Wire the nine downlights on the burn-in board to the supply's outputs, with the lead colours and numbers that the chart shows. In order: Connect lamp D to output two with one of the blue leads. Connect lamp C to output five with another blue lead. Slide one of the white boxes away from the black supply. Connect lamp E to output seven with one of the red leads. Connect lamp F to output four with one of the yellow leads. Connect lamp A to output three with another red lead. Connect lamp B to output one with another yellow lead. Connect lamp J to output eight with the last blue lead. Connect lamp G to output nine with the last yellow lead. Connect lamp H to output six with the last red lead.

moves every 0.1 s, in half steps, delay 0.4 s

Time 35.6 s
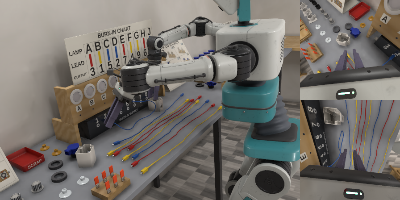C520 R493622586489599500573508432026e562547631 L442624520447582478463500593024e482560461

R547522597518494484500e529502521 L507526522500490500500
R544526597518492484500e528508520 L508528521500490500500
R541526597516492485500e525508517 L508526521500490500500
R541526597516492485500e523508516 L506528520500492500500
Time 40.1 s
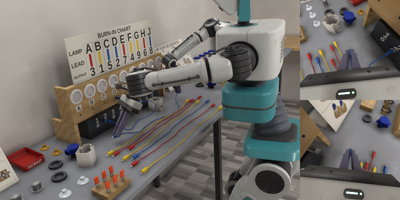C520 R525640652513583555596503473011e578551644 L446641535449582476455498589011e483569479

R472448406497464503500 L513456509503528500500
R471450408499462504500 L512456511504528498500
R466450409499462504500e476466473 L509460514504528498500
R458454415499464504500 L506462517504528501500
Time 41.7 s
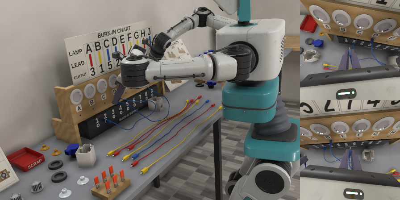C520 R471610598450582529567516572011e560539627 L446610556453582533539486591011e482555459

R493586505 L481532526503512500500e498514517
R496566502 L485530519503508500500
R497548500 L489522512501506501500
R499526499 L496514504
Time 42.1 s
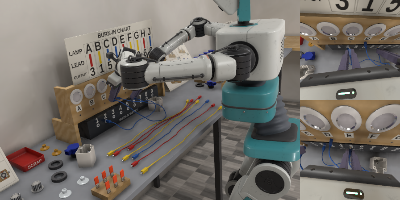C520 R463630599446581523559517579011e556551626 L441613565460581543555484582011e482558462

R500506500
hold
L500498500
hold
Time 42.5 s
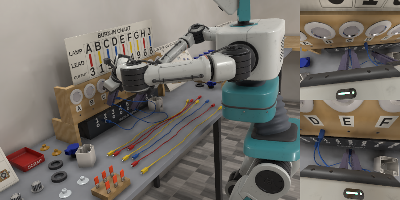C520 R462641599445580523559517579011e554557625 L439619568462580546559483579011e482560464

hold
R496500504 L495498506
R490502507500498500500 L489498509500502497500
R488502508 L489500509
R489500509 L490500507
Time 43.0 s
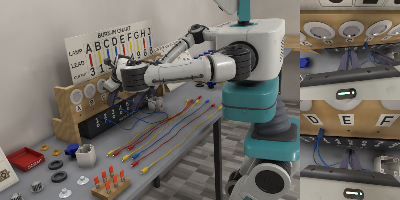C520 R462641599446581523559517579011e554556625 L439618568462580546559483579011e482560464

R490500507 L490500507
R490500505 L490500507
R489500506 L489500509
R486500512 L486500512501500501500
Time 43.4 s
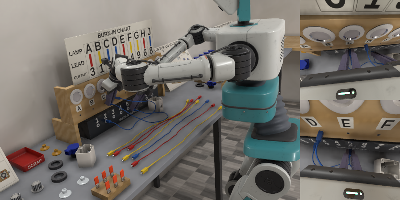C520 R460641601445581523558517579011e554557625 L436618570463581546559482579011e481560467

R482500513 L484500512
R479500516 L481500515
R478500518 L479500516
R477500519 L479500516
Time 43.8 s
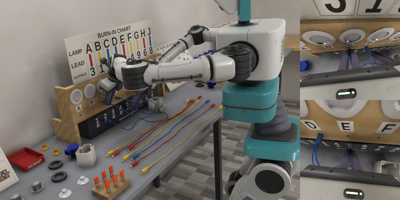C520 R459641602446581522559517579011e554558624 L435618571463581545559483579011e481560469

R482500513
hold
hold
hold
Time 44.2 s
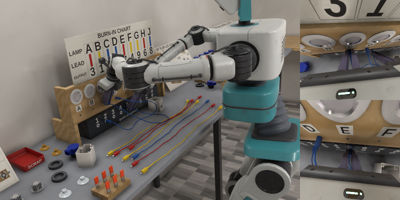C520 R457641603447582522558517579011e553558623 L434618572464582545559483579011e481561471

R489500509 L489500509
R495500506 L495500506
R499500501 L499500501
R501500499 L503500500
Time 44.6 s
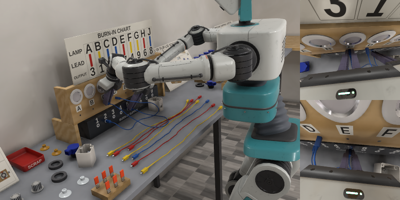C520 R457641603447582522559517579011e553558623 L434618572464582544559483579011e481561471

R503500500
hold
hold
R501500499500500500515 L503500500500500500515
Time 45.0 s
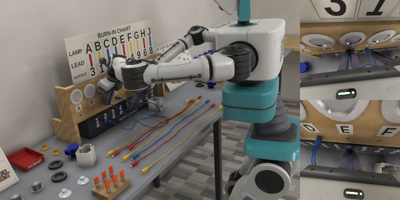C520 R457641603445581523558517579011e553558624 L434618572463581546559483579011e481561469

hold
hold
hold
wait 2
R503498500 L501492493500498500500
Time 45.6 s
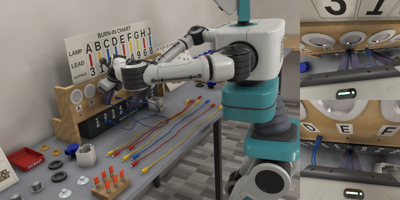C520 R457641603445580523558517579011e554558624 L434618572462581546559483579011e481561469

R504494498 L508478486500496500500
R507488498 L516464474499490499500
R508486497 L524460459497480500500
R513484495 L528472455496472499500
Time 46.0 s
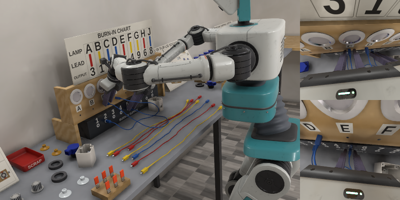C520 R458641602445580523558517579026e554558624 L434618572463581546559483579026e481560469

R515480495 L524494454496466499500
R518476495 L519512455496464499500
R522474496500502497500 L518522457494464497500
R528474499501502496540 L518524460493464499500
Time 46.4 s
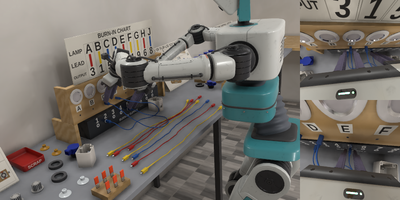C520 R459638602445580523558517579026e555556625 L439611565458581540550484585026e482556464

R533476506503502494540 L520524461494464500500
R539482511503502494540 L520526461496462499500
R539486517504502493540 L518526460496462499500
R538492521504504490527 L518526460493464499500
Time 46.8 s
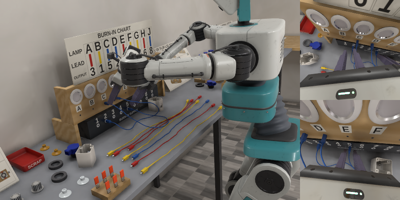C520 R464633601446581523559517579026e557552628 L443613555450583525524486596026e482555464

R538496524504504490500 L520526461494464497500
R535500527502502491500e519486515 L520526461496464499500
R534502531502502491500e520484513 L520526461494464500500
R530504533503502494500 L521526462494464500500
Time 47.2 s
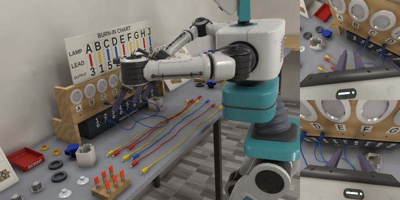C520 R472629604450583526561512578066e561548631 L447619546445583507496489599026e481557467

R528506534503502494500 L521526459496464499500
R525508534503502494500 L521524462496464499500
R523508534503502494500 L522528461494464497500e501504520
R520510532501502496500 L521528462494464497500e501490520
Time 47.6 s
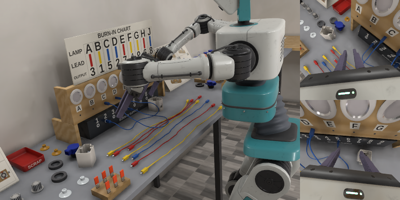C520 R480629610456585529563506578080e566545635 L452625538447584489469493595026e481560472

R517508529 L521528465494464500500e501486523
R515506525503502497500 L521534465494464500500e501492520
R512506519 L521542468496466499500e502508518
R509506514 L516542474497472497500e502508518
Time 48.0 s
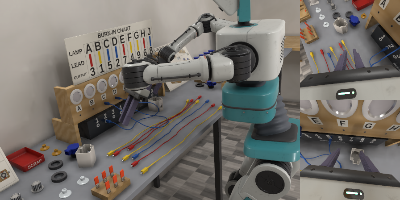C520 R485631618460586531564503577080e570546638 L457631529453584471444497583026e482561475

R508504512500500497500 L511536483499480499500e502506515
R506502508 L507522493500488500500
L504510496
hold
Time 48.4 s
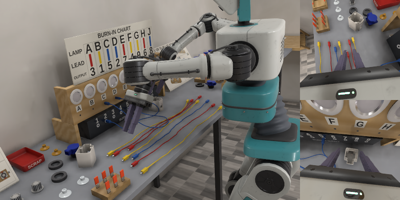C520 R488632623461586532565501576080e573546640 L461639522463582457424500565026e482561480

L500500500500500500500
hold
R499506499
R499520499
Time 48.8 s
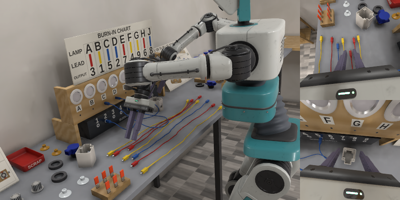C520 R489633624462587532565500576080e573546640 L463643520467582454419500559026e482562480

R500534500500502500500
R500544500
R499542499
R500532500501500501500
R500520500
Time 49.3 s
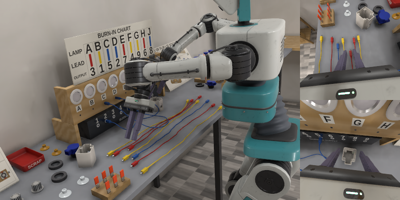C520 R489635624462587532565500576080e572548640 L463643520467582454419500559026e482562481

hold
hold
R500500500500500500475
hold
